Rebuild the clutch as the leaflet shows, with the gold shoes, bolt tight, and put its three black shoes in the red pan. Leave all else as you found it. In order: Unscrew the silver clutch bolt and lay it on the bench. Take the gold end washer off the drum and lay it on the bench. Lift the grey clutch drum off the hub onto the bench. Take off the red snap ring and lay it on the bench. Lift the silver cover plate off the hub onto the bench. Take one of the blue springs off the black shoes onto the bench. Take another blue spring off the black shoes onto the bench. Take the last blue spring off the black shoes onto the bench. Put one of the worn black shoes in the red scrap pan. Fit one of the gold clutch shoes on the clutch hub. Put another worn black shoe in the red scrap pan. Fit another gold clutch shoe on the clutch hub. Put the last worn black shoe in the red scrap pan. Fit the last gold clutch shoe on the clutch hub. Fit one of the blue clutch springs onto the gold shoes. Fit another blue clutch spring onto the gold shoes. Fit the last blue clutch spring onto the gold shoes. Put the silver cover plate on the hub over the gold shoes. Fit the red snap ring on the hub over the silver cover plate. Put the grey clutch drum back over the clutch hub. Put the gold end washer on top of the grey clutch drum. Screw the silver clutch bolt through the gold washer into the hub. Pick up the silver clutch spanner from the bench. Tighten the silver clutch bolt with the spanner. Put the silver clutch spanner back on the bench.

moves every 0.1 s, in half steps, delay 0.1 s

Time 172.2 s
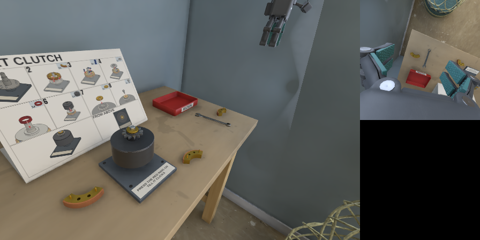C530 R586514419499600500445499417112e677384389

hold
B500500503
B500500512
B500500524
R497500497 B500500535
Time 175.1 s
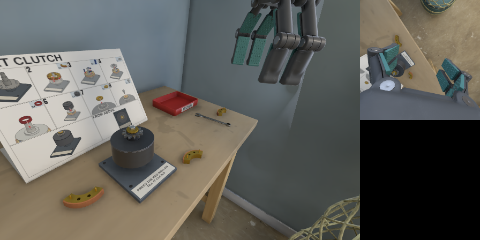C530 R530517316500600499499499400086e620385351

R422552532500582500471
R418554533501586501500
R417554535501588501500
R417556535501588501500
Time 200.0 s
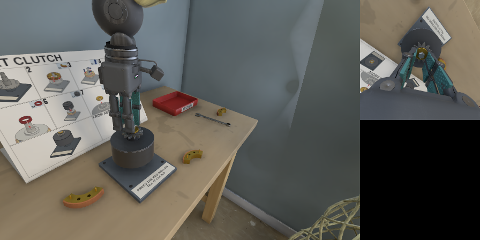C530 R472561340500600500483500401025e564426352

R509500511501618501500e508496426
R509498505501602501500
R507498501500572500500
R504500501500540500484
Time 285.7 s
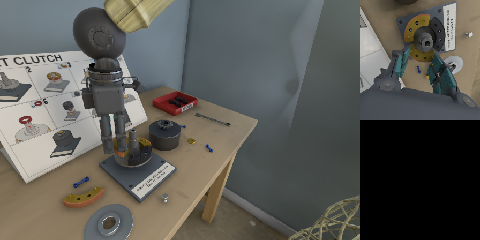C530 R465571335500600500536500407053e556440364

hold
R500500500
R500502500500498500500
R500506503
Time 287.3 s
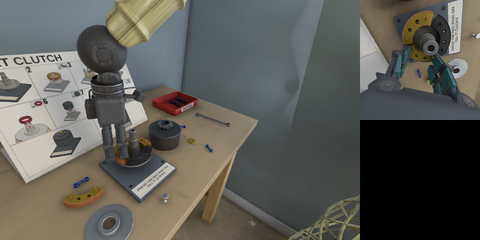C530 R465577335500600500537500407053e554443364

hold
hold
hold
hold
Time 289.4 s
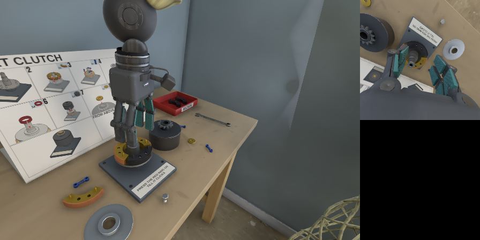C530 R479562333500600500462500408063e567424350

R522536496500532500500
R511520500
R501506499500504500500
Re499500507
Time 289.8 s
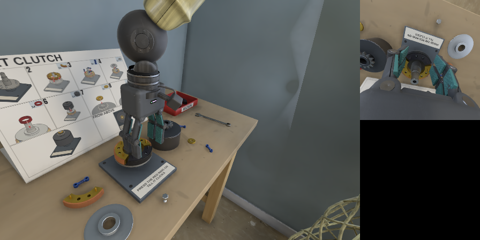C530 R484570332500600500438500421063e566425343

R501498499
hold
R501502499
R501510499
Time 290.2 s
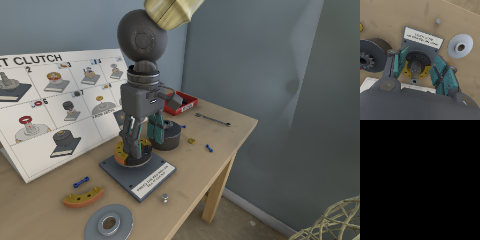C530 R484570332500600500438500421063e566425343

R501520499
R500528500
R500530500
R500524500
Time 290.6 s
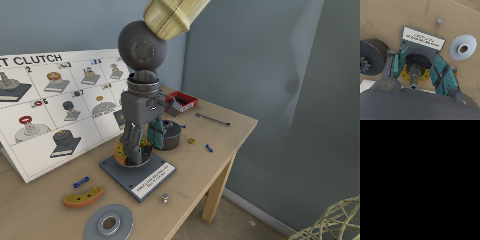C530 R484573332500600500438500421063e564427343

R501514499500500500481
R501504499
hold
R500500500
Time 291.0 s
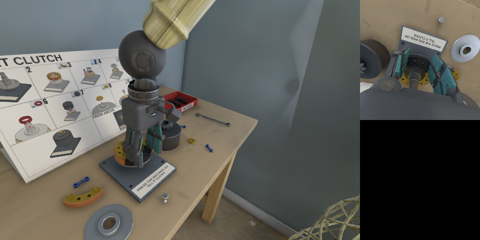C530 R484577332500600500438500421053e563429343

R500496500
R500482500
R500462500
R500444500
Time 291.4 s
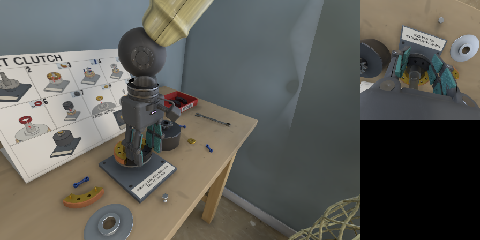C530 R484575332500600500438500421053e563428343

R501436501
R502430510500496500500
R504430522500490500500
R508446553500478500500
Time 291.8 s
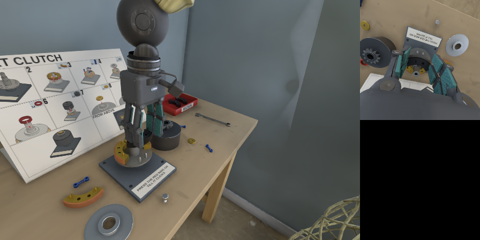C530 R484561334500600500440500420053e569421344

R510468580501466499500e516480583
R511492597501460499500e508494597
R510508601500458500500e506504597
R512522606500456500500
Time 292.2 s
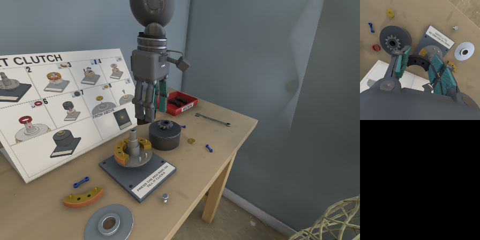C530 R486556351500600500462500407053e574416360

R513526613500452500500
R515530620500450500500
R515530623500450500500
R515530620500450500500
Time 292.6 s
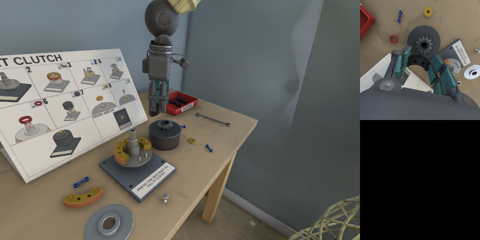C530 R489562376500600500498500400053e575420384

R515530620500448500500
R515530620501448501500e523540611
R515530623501450501500e527544609
R516530621500450500500e530548603
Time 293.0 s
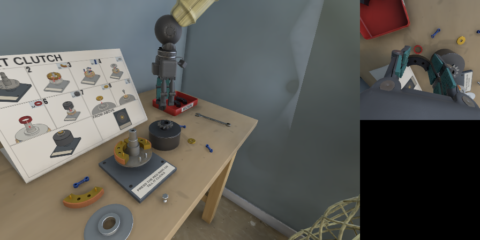C530 R492569403500600500536500407053e579428408

R516530618500448500500e532552598
R515528611501448501500e534554591
R513528601501450501500e533552579
R509528582501462501500e522546559
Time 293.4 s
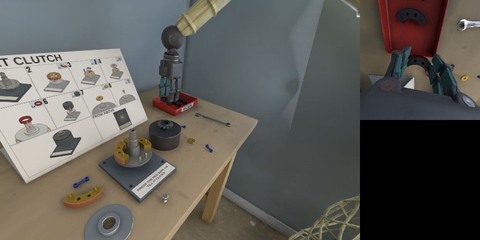C530 R496577428500600499569500427053e587439430

R507532558501478501500e509538538
R504538531503490500500e495530517
R502542513
R500530500
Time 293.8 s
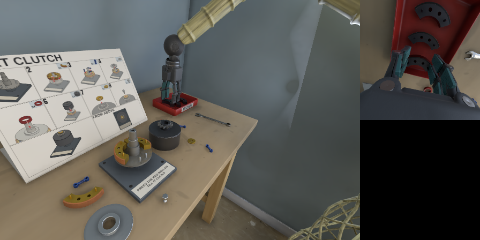C530 R497585440500600500579500439053e589448440

R501518496500500500510
hold
hold
hold
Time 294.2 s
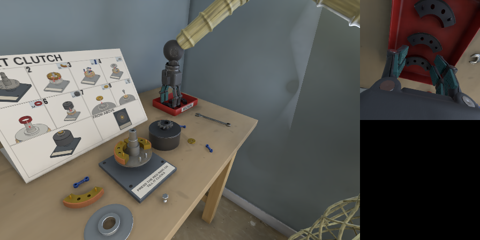C530 R497589440500600500579500439063e587451440

hold
hold
hold
hold
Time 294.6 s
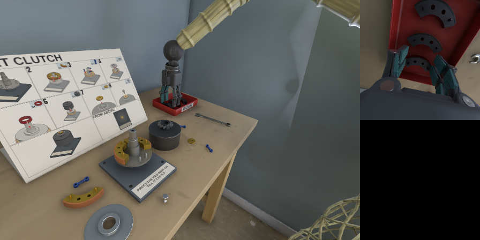C530 R497589440500600500579500439063e587451440

hold
hold
R501482499
R500464497
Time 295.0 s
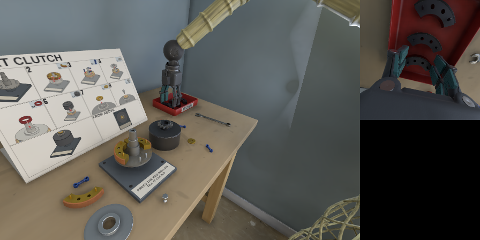C530 R497589440500600500579500439063e587451440

R496454480
R491456462500498500500
R482464440500488500500
R475470423500478500500
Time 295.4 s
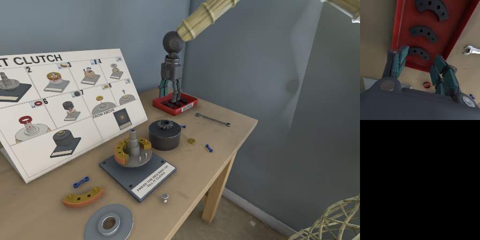C530 R495580435500600500580500440063e589446438

R470474405500472500500e474488466
R467474391500472500500e470488459
R467476385500472500500e465490452
R464474383500472500500e464490448
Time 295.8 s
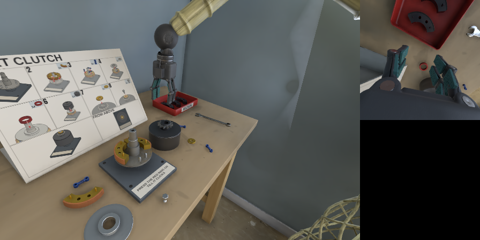C530 R489574414500600500590500457063e583443430

R464472383500472500500
R464474383500472500500
R465474384497472500500
R465474384497472500500
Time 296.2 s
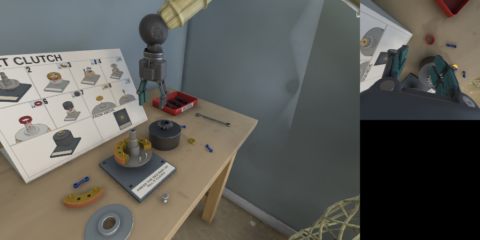C530 R482569392500600501597500475063e575440417

R465474384500472500500e465502443
R464474383500472500500
R465474381499472501500
R465476384499470501500
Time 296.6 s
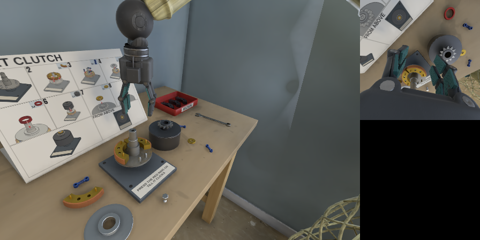C530 R473563363500600501600500499063e567441404

R465480384500472500500
R464490383500474500500
R464508383497474500500e459534432
R465526387497474500500e458546434
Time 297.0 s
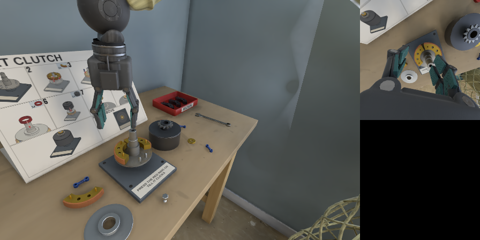C530 R465560338501600501598499520063e559443388

R469552401499476501500e456556433
R472574409499478501500
R477578422499480501500
R480570433499484501500
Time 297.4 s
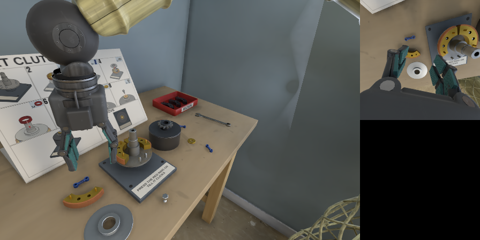C530 R459570319501600500594499535063e549455373

R485552451500488503500
R492534468500492503500
R497514486
hold
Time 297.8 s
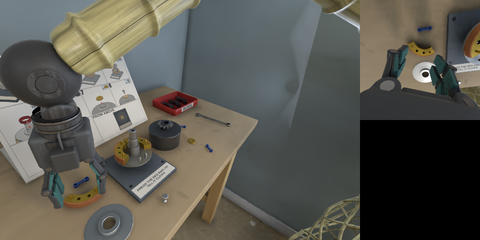C530 R455582307500600500590500544063e544465363

R500498503500500500500
hold
hold
R499510501
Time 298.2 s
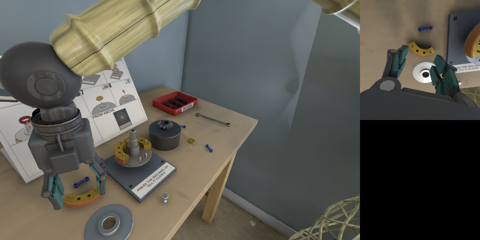C530 R455582307500600500590500545063e544466362

R499520501
R499528501500502500500
R500530500
R501524501
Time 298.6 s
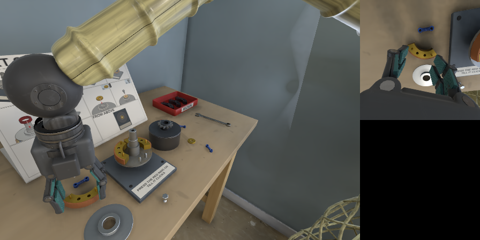C530 R455587307500600500590500544063e543468362

R501514501500500500481
hold
hold
R501500499
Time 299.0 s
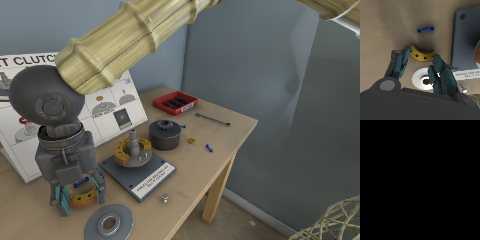C530 R455590308500600500590500544053e542470361

R501496499
R501482499
R501464499
R507448504e512468519
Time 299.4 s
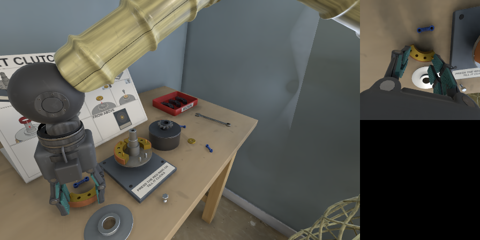C530 R455588308500600500590500544053e543469362

R516440512500498500500
R528436526500488500500
R540432537500478500500
R554422547500472500500
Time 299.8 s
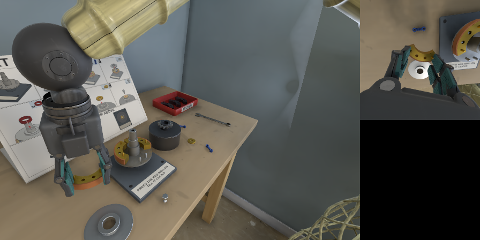C530 R459575311500600500587500549053e546460367

R565416554501470499500
R569418558501470499500
R569434558500470497500e552450588
R563476553500472497500e539476579
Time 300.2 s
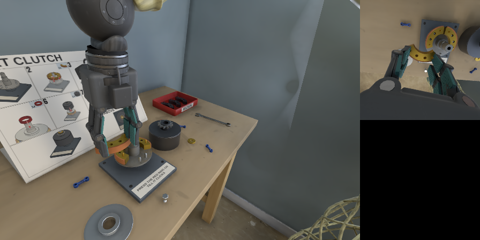C530 R473558323499600500574501567053e557444383

R553520546500476497500
R535550532501484499500
R521560516501490499500
R512554508
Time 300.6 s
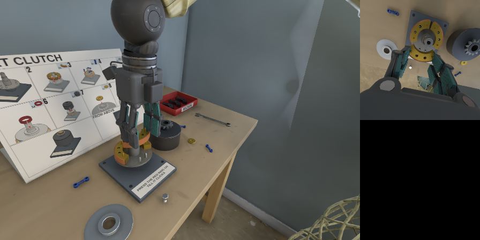C530 R483564331500600500563500578053e562442396

R504540501
R503520500
hold
hold
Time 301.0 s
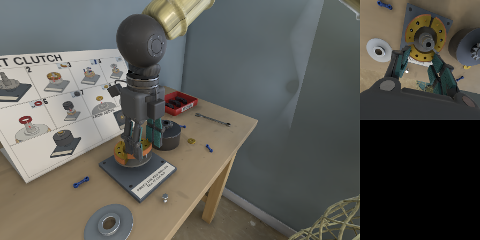C530 R484571332501600500562499578053e560446396

hold
hold
R500500500
R501504499
R501508499499498501500
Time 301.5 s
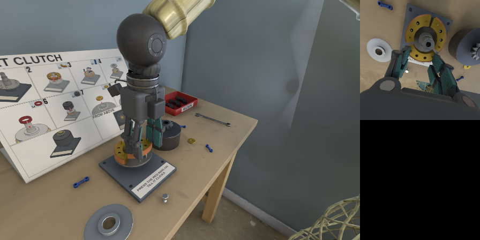C530 R484571332500600500562499578053e560446396

R501508499
R501508501
R501508499
R501508499
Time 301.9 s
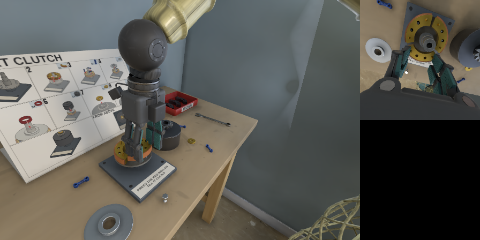C530 R484573332500600500562500579053e559447396

R501508499
R500508500
R500508500
R501510499
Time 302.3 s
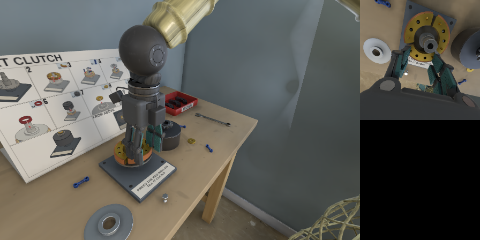C530 R484575332500600500562500579053e559448395

R501510499
R501506499e496510502
R501498499
hold
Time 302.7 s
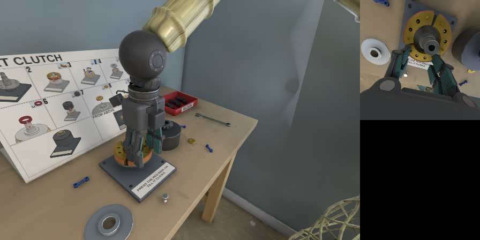C530 R484577332500600500562500579053e558449395

R500498500
hold
hold
hold
R500498500500500500510e500494492
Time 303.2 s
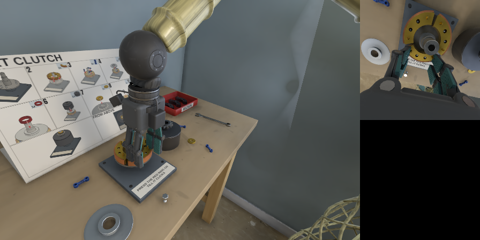C530 R484577332500600500562500579053e558449396

Re500494492
hold
hold
hold
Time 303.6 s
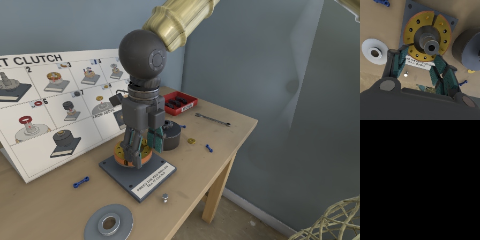C530 R484577332500600500562500579063e558448395

R501486499
R501470499500500500483
R499454499
R491446498
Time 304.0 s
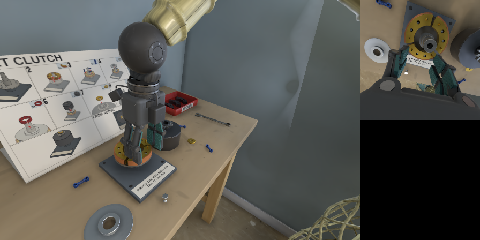C530 R484573332500600500562500579051e559447395

R480440495
R467442491e503492494
R438458484e485512478
R414484481e464534459
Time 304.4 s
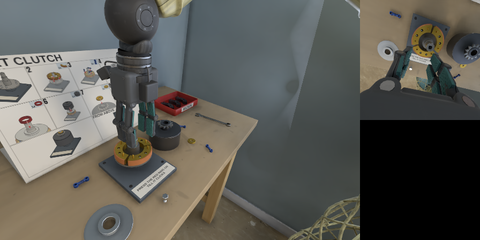C530 R478560331500600499562500579046e561443395

R404520477e451556447
R406550479e447572443
R417572481e448582441
R427584485e454586447
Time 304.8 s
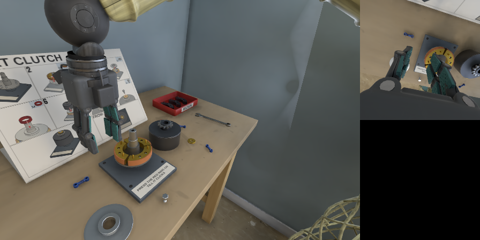C530 R461564327501600500562500579046e552454385

R438582484e461584454
R447572487
R461554492
R476538494
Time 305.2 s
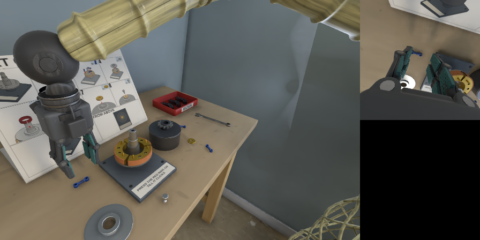C530 R445582324501600500562499579046e543472374

R487518496
hold
hold
hold
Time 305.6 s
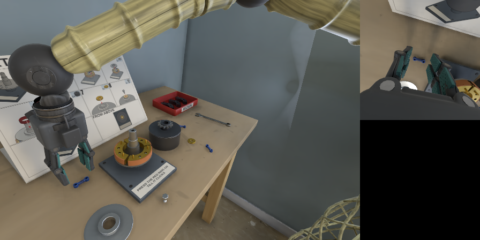C530 R443586324500600500562500579046e541478371

R501510501
R501522501
R501528501
R500528500
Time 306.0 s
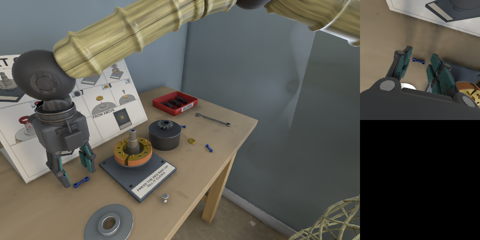C530 R443589324500600500562500579046e541479371

R500522500
R501514499
R501506499
hold
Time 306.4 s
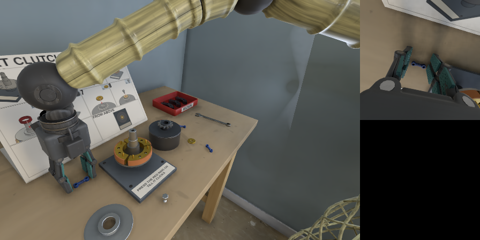C530 R443593324500600500562500579046e540481370

R500500500500500500488
hold
hold
hold
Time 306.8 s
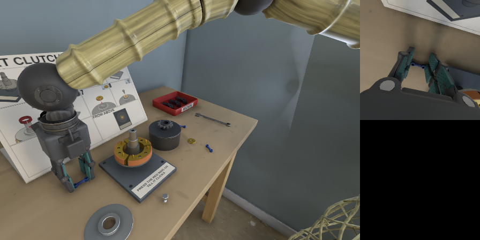C530 R443593324500600500562500579036e540482370

R501496499
R501484499
R501468501
R506454505
R512446514
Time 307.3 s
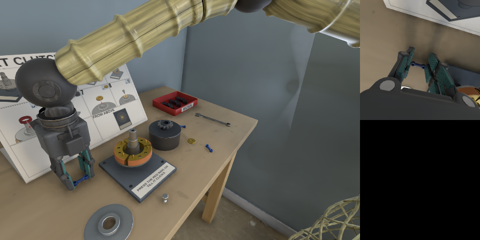C530 R443590324500600500562500579036e541480370

R525444526e519452542
R537442539e528442558
R551442557e536434571
R560448568e543436580
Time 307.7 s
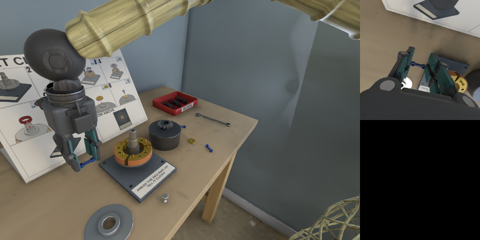C530 R448579329500600500562500579036e545469379

R562466568e543448577
R559490563e537464566
R544502546e526480548
R528502531e515490530
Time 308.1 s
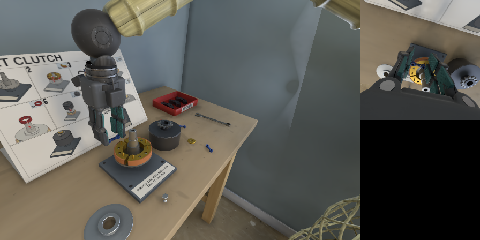C530 R461571343499600499562501579036e554457395

R512500514e506496514
Re500500503
hold
R501500499
